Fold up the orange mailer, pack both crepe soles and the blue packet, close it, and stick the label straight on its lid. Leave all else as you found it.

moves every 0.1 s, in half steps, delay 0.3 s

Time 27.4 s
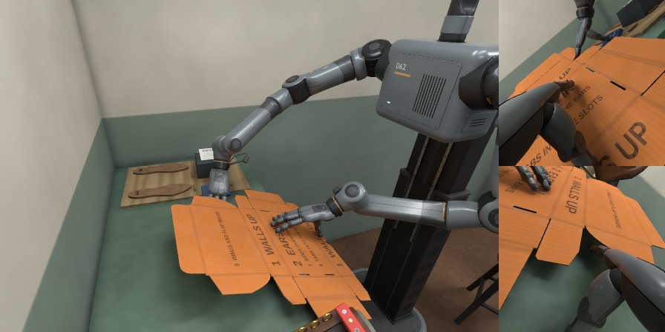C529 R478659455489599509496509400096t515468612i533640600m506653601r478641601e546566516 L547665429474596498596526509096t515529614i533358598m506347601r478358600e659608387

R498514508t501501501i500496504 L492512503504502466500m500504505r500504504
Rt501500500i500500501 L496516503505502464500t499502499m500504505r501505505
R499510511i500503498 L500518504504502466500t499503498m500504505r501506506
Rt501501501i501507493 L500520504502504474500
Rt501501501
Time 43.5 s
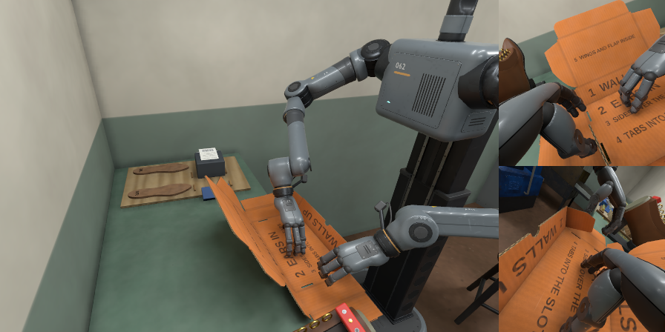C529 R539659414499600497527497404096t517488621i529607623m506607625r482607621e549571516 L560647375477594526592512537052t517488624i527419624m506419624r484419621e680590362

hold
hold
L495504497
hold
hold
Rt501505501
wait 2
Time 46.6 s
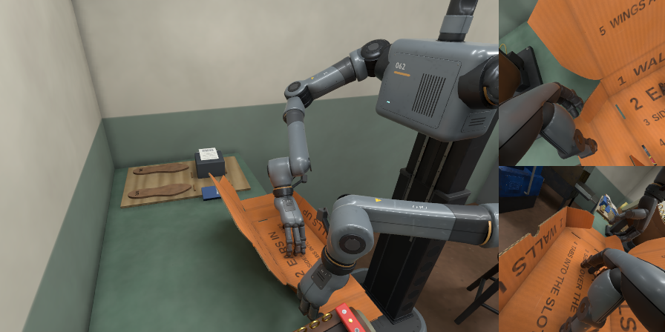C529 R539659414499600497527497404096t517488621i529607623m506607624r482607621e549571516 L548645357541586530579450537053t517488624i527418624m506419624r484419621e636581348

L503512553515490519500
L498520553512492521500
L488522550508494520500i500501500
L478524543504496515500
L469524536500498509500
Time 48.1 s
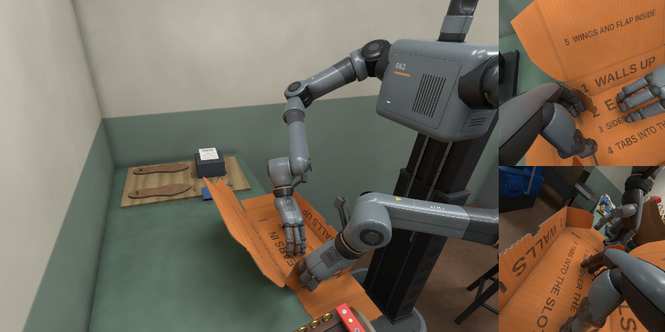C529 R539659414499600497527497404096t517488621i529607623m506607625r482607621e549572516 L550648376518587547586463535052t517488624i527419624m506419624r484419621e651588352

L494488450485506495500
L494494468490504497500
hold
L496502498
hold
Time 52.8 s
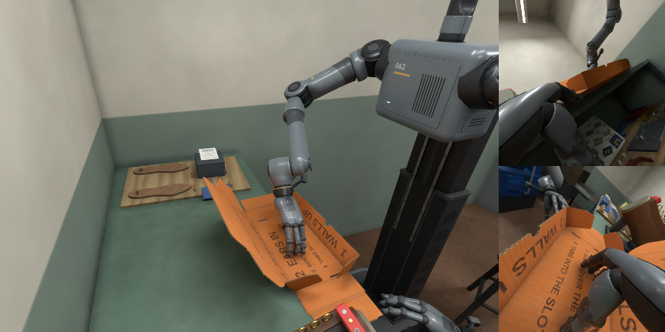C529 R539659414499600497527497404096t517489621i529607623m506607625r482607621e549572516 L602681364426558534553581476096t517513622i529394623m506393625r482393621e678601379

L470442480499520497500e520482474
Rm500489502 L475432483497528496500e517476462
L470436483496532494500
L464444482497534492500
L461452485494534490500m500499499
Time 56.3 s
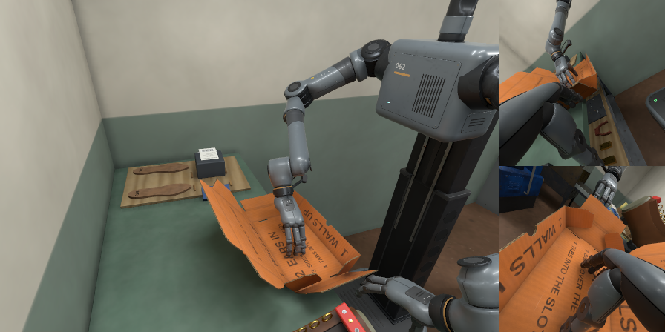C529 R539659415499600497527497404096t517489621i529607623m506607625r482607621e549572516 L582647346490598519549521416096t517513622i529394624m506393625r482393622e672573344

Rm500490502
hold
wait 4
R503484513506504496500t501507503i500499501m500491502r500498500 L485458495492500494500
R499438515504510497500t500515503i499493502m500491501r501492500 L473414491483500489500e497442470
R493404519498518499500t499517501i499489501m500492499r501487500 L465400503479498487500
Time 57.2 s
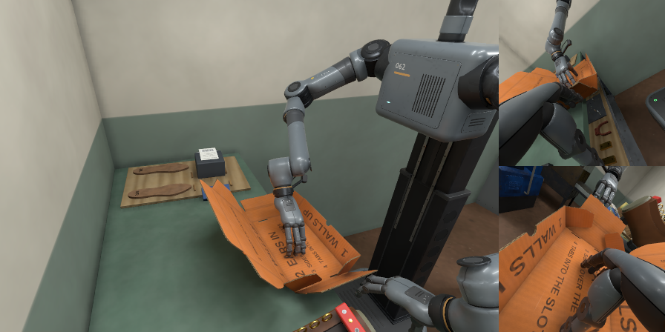C529 R539659414499600497527497404096t517489622i529607623m506607624r482607621e549572516 L582647346490598519549521416096t517513622i529394624m506393625r482393622e672574344

R495408538494524499500t499511500i499486501m500492499r501487500 L462412521481498488500
R495438563494530499500t500507499i499489500m500490499r501487500 L456444552487498494500
R494466580493534501500i499489500m500489500r501487500 L447478579495498497500
R494480589491536500500t500503500i499490500m500489500r501494500 L442494589498498499500
R493482590491536500500t500504500i500496500m500495500r500495500 L443498592498498499500
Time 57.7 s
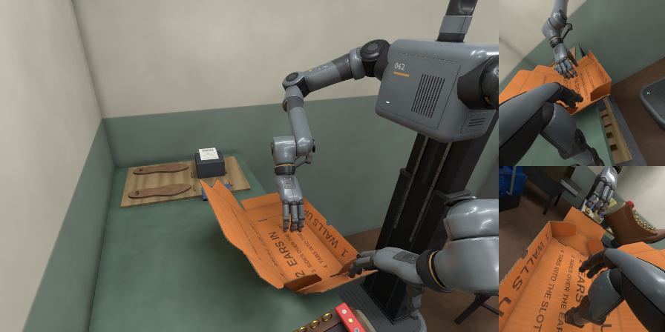C529 R538641421500600495511495401070t517506624i528593625m506593625r483594621e549565528 L574626347499600503551504414096t517513622i529394624m506393625r482393622e670562338

R493482590493538501500i500496500m500496500r500497500 L444502593498498499500
R497484586493538501500t500499500i500500499m500499500 L447508592497498501500
R510496570493534501500t500508499i500494499m500496499 L452518592499498502500
R523510552495530502500t500501500i500499500m500499500 L455528589
R529516541496528504500t500507499i500496500m500498499r500499500 L457538586
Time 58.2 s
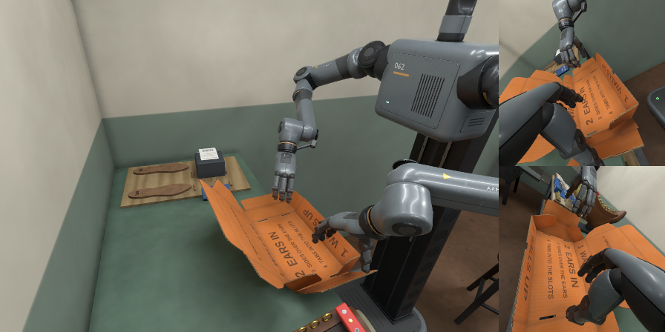C529 R536634447496599487473486405055t517511624i527582625m506582625r484582621e568564558 L557625375501600500553500415096t517513622i529394624m506393625r482393622e654570339

R531516540494530504500t500498500i500501500m500501500 L457544586
R532516543494530504500i500501500m500501500 L460550585
R531518545496530504500 L464560576
R533518541496530504500e604532512 L474576556
R532516538494528504500 L485590535
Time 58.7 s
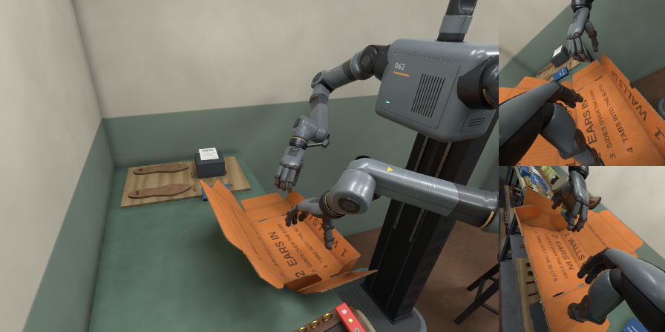C529 R542637458490598483450480416048t517515623i527579624m506580624r484581621e586570567 L546634397501600501553500415096t517513622i529394624m506393625r482393622e641580346

R520510523496516503500 L495580515
L500564504
L501556498
L499550497
L501530498
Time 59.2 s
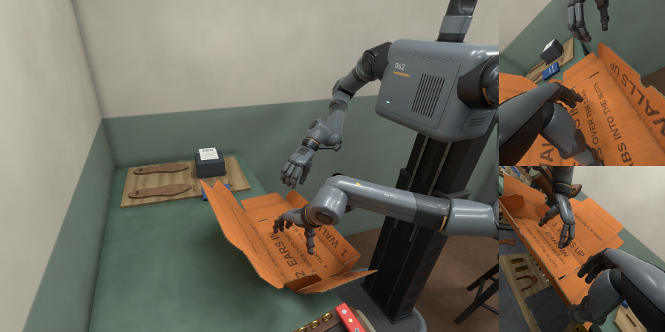C529 R548640467483597482433475430052t517513623i527581625m506581624r484581621e612577570 L541654409501600500553500415096t517513622i529394624m506393625r482393622e633589357

R500502500
Lm500500501
hold
L504526496
hold
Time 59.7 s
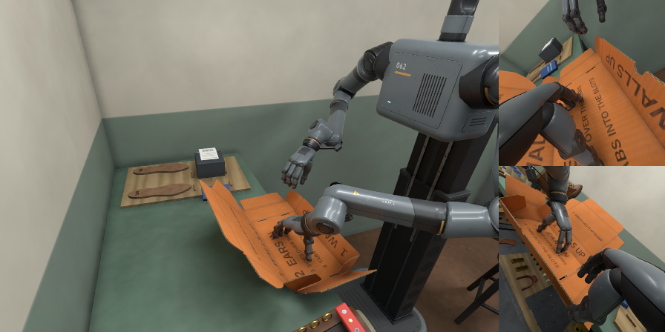C529 R549640467483597482434475429052t517513623i527581625m506581624r484581621e612577570 L540659409497600502553503415096t517513622i529394624m506393624r482393622e633591359

R496500500
R493500501
Lm500499502
hold
Lt501499500
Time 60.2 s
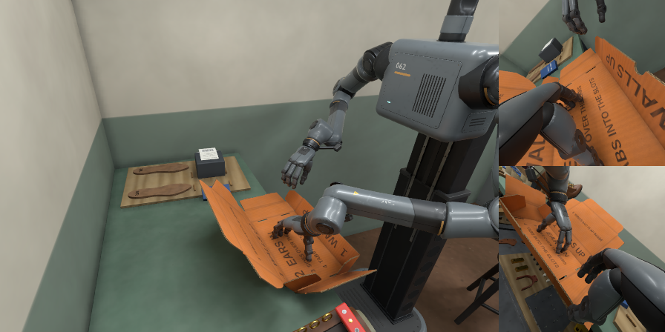C529 R549640467483597482434475429052t517513623i527581625m506581624r484581621e612577570 L540660409497600502553503415096t517513622i529394624m506393624r482393622e633591359

hold
hold
Lt501498501
hold
hold
hold
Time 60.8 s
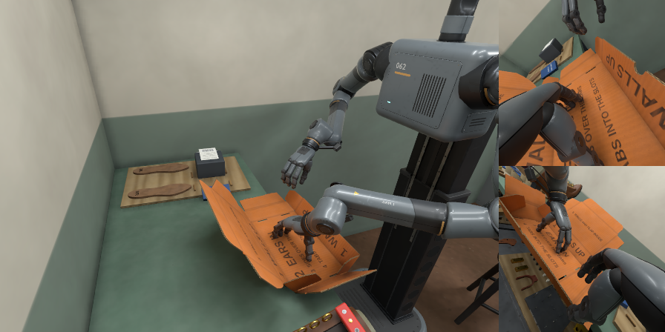C529 R549640467483597482434475429052t517513623i527581625m506581624r484581621e612577570 L540659409497600502553504415096t517514621i529394624m506393624r482393622e633591359

Lt501497500
R495504497501502498500
R489522499500512500500
R481544502500522500500 Lt502495502
R474556498500522500500 Lt502494502
R466558492499516502500 Lt502493502
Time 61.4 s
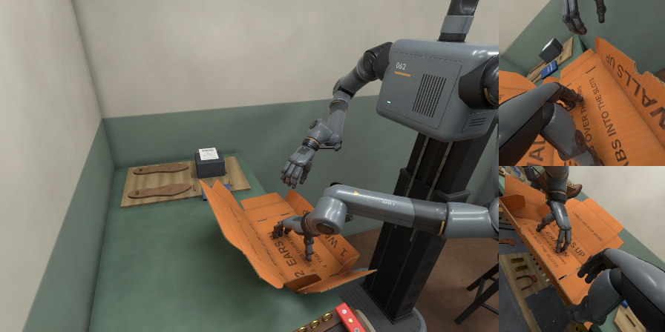C529 R549640467483597482433476430052t517513623i527581625m506581624r484581621e611577570 L540659409497600502553503415096t517513621i529394624m506393624r482393622e633591359

R460532487498510499500
R455496482496506494500
R451480478495508488500
R453478474492512485500 Lt502496501
R461478467487512482500e452508485 Lt501497500m500501502
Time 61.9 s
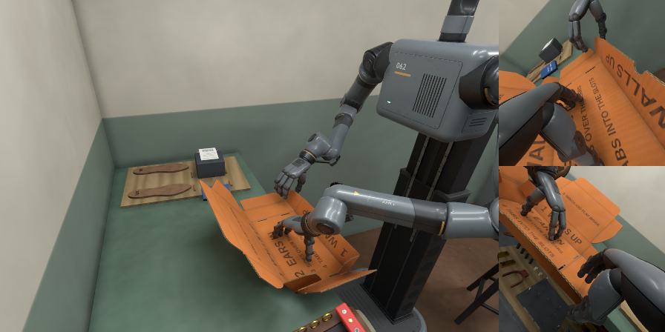C529 R541651465481597484422475442052t517513623i527581625m506581624r484581621e615590559 L540659409497600502553503415096t517512622i529394624m506392624r482393622e633591359

R469482460485512481500t500501500e458510481
R473490455482514482500
R478498455480514481500
R485508454480510481500 Lm500502501
R490514453481506484500
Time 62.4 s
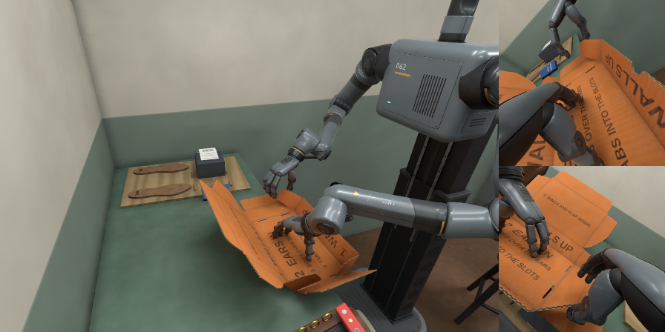C529 R532645456494597475414482453053t516512623i527581625m506581624r484581621e604594554 L540659409497600502553503415096t517512621i529394624m506392625r482393622e633591359

R500518455485504486500t501502500
R510522458488502487500
R517524462493500492500
R520526470500500496500
R514518480 Lm500503502
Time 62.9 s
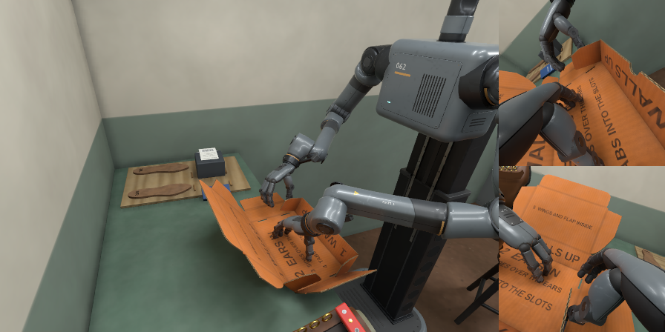C529 R531647443506591459408489462052t516513623i527581625m506581624r484581621e601599545 L540659409498600502553503415096t517512621i529394624m506392624r482393622e633591359

R501508494
R487496509t500499501
R475486523499500502500
R470482532500500504500
R475482537505500507500t500498500
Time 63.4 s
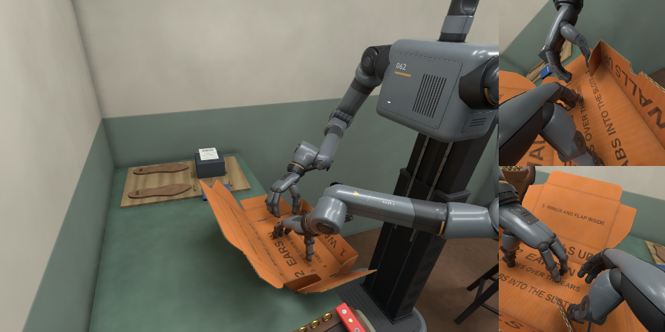C529 R535651438509590458408491462050t517514623i527581625m506581624r484581621e603601542 L540659409498600502553503415096t517512621i529394624m506392624r482393622e633591359

R480484539512500508500
R487488540514500507500t500499499e492478530 Lm500504502
R495492542519496503500e483472534
R496496543524494496500
R470490529524498487500
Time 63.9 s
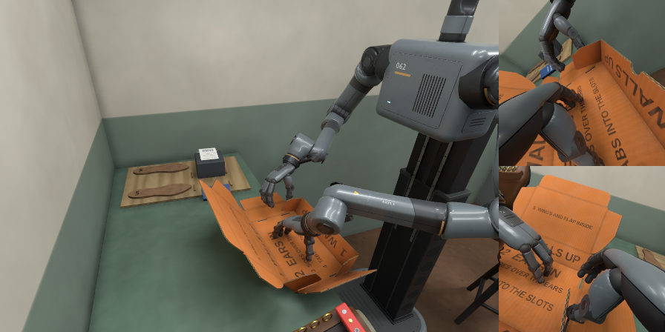C529 R530646447504592462409488461052t517512624i527581625m506581624r484581621e602598548 L540659409498600502553503415096t517512621i529394624m506392624r482393622e633591359

R434482512526504479500
R413476504528510476500
R411474500528510476500
R411476495526510475500
R409480490524510474500
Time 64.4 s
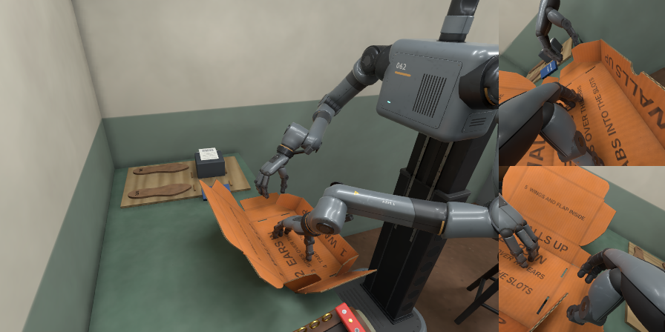C529 R522642456512598485408505460052t517512623i527581625m506581624r484581621e584589549 L540659409497600502553503415096t517512621i529394624m506393625r482393622e633591359

R407488476523508471500 Lm500504502
R406498464523506471500
R425520467518504478500
R451550478512502486500 Lt500496501
R483560494505502494500
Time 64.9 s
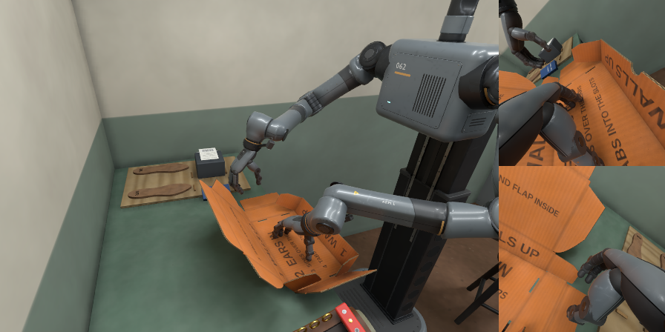C529 R502637455534594504410534472052t517512623i527581625m506581624r484581621e563584531 L540659409497600502553503415096t517512621i529394624m506393625r482393622e633591359

R513554506
R532532516498498499500 Lm500504501
R542506519496496496500
R543492517492496494500e519510552
R544488511488494492500 Lm500504502
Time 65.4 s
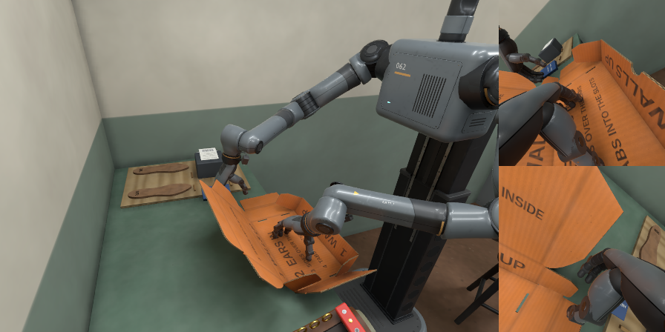C529 R493647450546588512415548477052t517512623i527581625m506581624r484581621e556581514 L540659409498600502553503415096t517512621i529394624m506393625r482393622e633591359

R545488500486494493500
R546490489483498494500
R543496477478504496500i500498500
R541502471476508499500
R539510466477510502500
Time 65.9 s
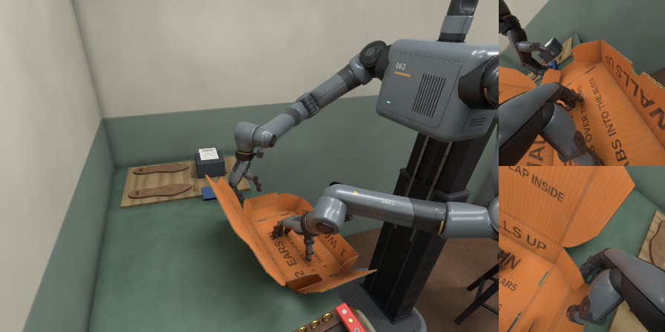C529 R508644453550586505419549468053t517512623i527582625m506581624r484581621e563586528 L540659409498600502553503415096t517512621i529394624m506393624r482393622e633591359

R535518462478510504500
R528522458480506508500
R519526454487502509500
R506526452492502507500
R497526456 Lm500504503
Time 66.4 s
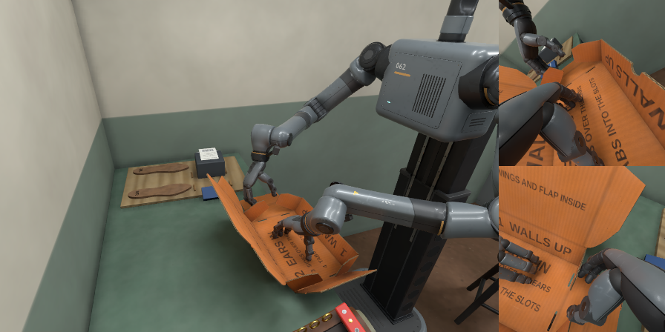C529 R519645445548586485416541465052t517512623i527580625m506581624r484581621e572592533 L540659409498600502553503415096t517512621i529394624m506393624r482393622e633591359

R495518470
Ri500501501
R496496513
R495486533
R490484542503498495500i500501500
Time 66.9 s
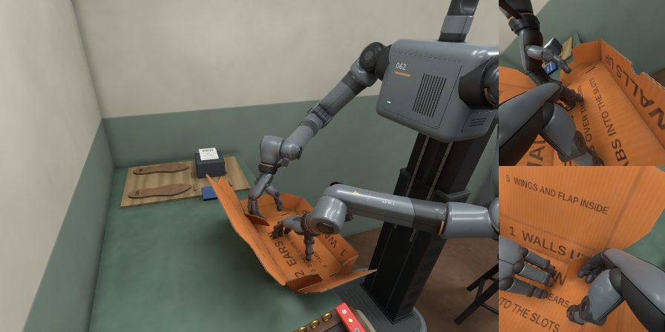C529 R522650434543587478413534464052t517512623i527580625m506581624r484581621e575596527 L540659409497600502553503415096t517512621i529394624m506393625r482393622e633591359

R483482543507498490500
R474484538511496492500 Lm500504501
R466486537513496496500
R459488533516494499500
R455490531515494505500
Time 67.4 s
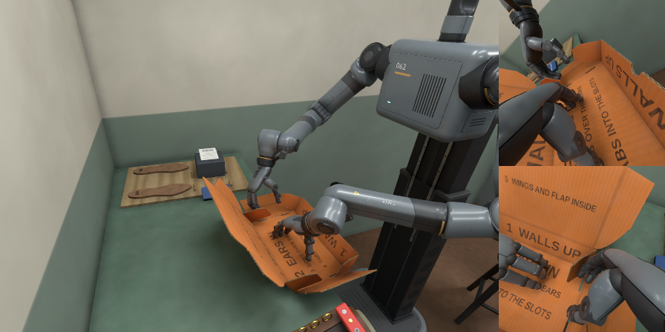C529 R520646443547586481415538464052t517512623i527581625m506581624r484581621e573592533 L540659409497600502553503415096t517512621i529394624m506393625r482393622e633591359

R470496521509496504500
R487500509
hold
hold
hold
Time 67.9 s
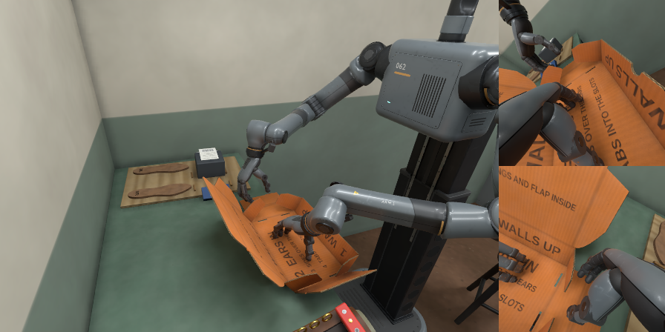C529 R512643451546589493416541465053t517512623i527581625m506581624r484581621e569589533 L540659409498600502553503415096t517512621i529394624m506393624r482393622e633591359

hold
R495506497 Lm500505502
R495508497
hold
hold
hold
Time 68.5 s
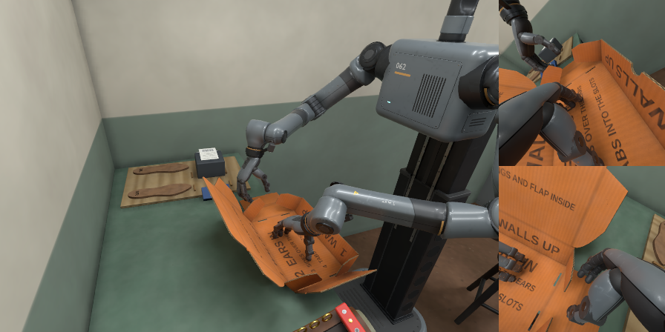C529 R512643451546589493416541465053t517512623i527581625m506581624r484581621e569588533 L540659409498600502553503415096t517512621i529394624m506393624r482393622e633591359

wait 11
R525496526499488511500t500495500i500505499m500505500r500505500e521494547 L504480500494492490500
R555488552498476521500t500490500i501510499m500511500r499511500 L508436502490486488500
R566488564498474526500t500485500i501515499m500516500r499516500 L512414508491478491500t500501501m500501500
R563490565498474526500t500483500i502517500m500518500r498517500 L524428510491472491500t500503500m500497499
R553496560498474526500t500485499i501515499m500516500r499515500 L530458506494466490500t500504500m500496499
R539500555498474526500t500489498m500511500 L530484504496464491500m500497499
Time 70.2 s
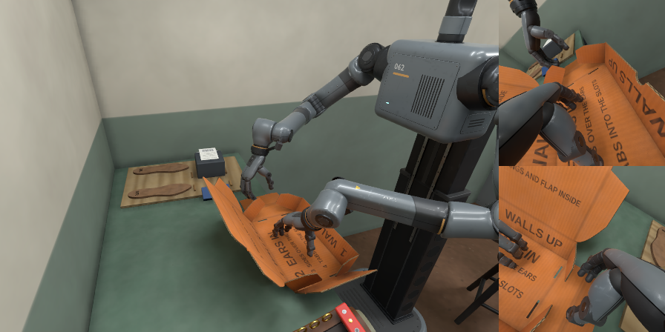C529 R517642457539592496416534457061t517508623i527585625m506585625r484586621e574588543 L541653409502600499557498418096t517509622i529394624m506397626r482393622e634590357

R531506554497474523500i500504499r500505500 L528500503497464492500
R531508554495474524500r500502500 L526500506497466492500
R534514553492476525500 L525498508496466491500
R538520548489480526500 L527496509496464491500
R542530541483484525500 L524498510497466492500
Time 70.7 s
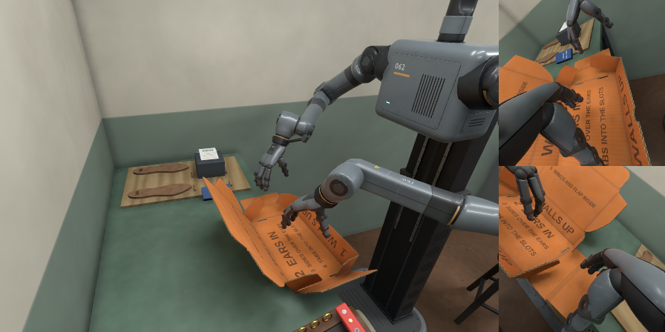C529 R530641475513599500425509435096t517487622i529606623m506607625r482606621e594577567 L549643410512599496581488443096t517513622i529394624m506393625r482393622e642593358

R542538532477486524500 L522500509497466492500
R539544524473490522500 L521498508496466491500
R539548520471492521500 L521498508496464491500
R541550516471492521500 L519500507496464491500
R542548514471492521500 L518500509496466491500
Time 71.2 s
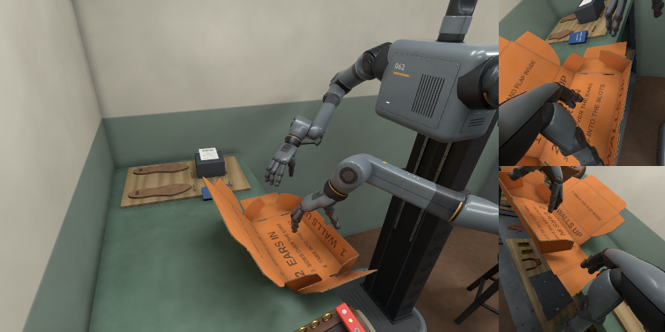C529 R539647485491599487437484424096t517487622i529606623m506607625r482607621e611571574 L555642413520598498593480470096t517513622i529394624m506393625r482393622e646597362

R540548513471492521500 L514504507497466492500
R536546513471492521500 L511516505497468492500
R535548511470492521500 L502546501498480495500
R529550505470492521500 L495570497
R512564495470494521500 L495570497
